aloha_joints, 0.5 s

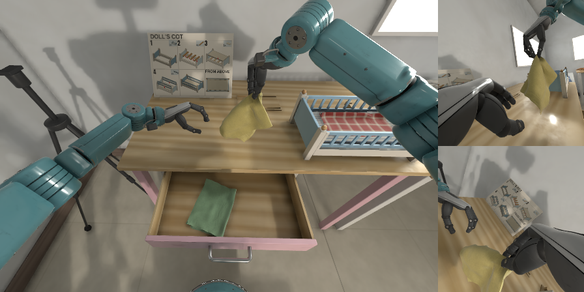R joints 90 27 -64 84 59 -78 35, 633 -105 1025, 0 5 -100, 95 30 1, 0, tips 15 37 125, 21 51 126, 3 51 125. L joints 65 24 -56 52 128 -47 -46, 640 62 891, -9 -73 -67, -73 50 -45, 36, tips 15 -21 124, 21 -72 125, 4 -72 125. Torso joints 260. Base. Head 0 49. Camera 165 0 1312, 66 0 -75, 0 -100 0
[1.137, 0.412, -0.969, 0.909, 2.241, -0.818, -0.801, 0.37, 0.015, -0.021, 0.124, 0.021, -0.072, 0.125, 0.004, -0.072, 0.125, 1.572, 0.466, -1.108, 1.463, 1.034, -1.362, 0.608, 0.00, 0.015, 0.037, 0.125, 0.021, 0.051, 0.126, 0.003, 0.051, 0.125, 0.260, 0.000, 0.000, 0.000, -0.001, 0.849]

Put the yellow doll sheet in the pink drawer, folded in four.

[1.144, 0.362, -0.944, 0.800, 2.329, -0.945, -0.630, 0.37, 0.015, -0.021, 0.124, 0.021, -0.072, 0.125, 0.004, -0.072, 0.125, 1.605, 0.477, -1.087, 1.504, 1.060, -1.419, 0.628, 0.00, 0.018, 0.067, 0.111, 0.019, 0.031, 0.116, 0.004, 0.042, 0.120, 0.260, 0.000, 0.000, 0.000, -0.001, 0.849]
